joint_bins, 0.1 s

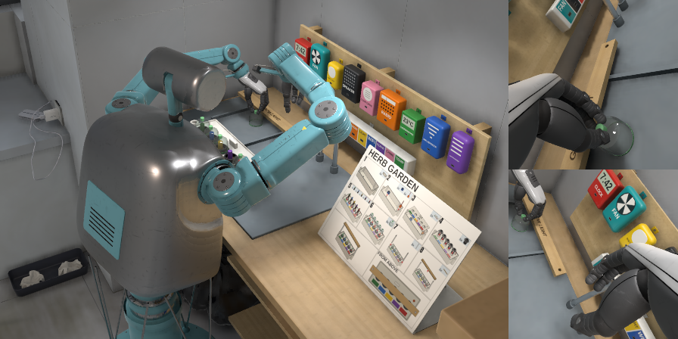R joints 133 20 -90 94 86 -77 58, 557 -6 258, 0 0 -100, 94 33 0, 45, tips 15 17 125, 23 77 125, 6 77 125. L joints 107 41 -97 53 124 -62 -53, 680 294 68, 0 0 -100, -55 84 0, 7, tips 16 -36 125, 24 -59 126, 7 -57 126. Torso joints 173. Base. Camera -689 -1196 1193, 56 61 -57, 74 -67 1

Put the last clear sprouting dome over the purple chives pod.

127 129 128 127 128 129 125 120 128 128 128 128 128 128 128 128 128 129 130 127 133 127 129 131 0 128 126 128 128 128 128 128 130 128 128 128 128 128
